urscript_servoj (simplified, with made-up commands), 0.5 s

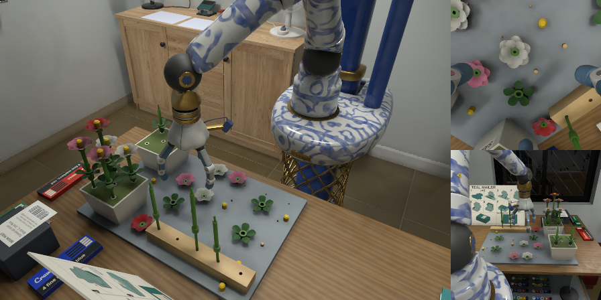R joints -13 37 -40 102 29 52 -56, 506 -136 913, 0 0 -100, 96 28 0, 113, tips 0 -66 147, 54 31 147, -56 32 147. Torso joints 522. Base. Camera 968 263 1426, -67 -44 -60, -54 84 -1
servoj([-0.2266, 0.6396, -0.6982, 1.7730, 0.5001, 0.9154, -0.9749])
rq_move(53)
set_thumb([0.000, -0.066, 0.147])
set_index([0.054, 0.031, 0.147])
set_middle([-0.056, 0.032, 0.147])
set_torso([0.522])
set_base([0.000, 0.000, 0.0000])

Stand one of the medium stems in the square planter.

servoj([-0.1188, 0.7768, -0.6531, 1.2744, 0.4650, 1.2399, -1.0972])
rq_move(117)
set_thumb([0.000, -0.052, 0.147])
set_index([0.035, 0.020, 0.147])
set_middle([-0.038, 0.022, 0.147])
set_torso([0.521])
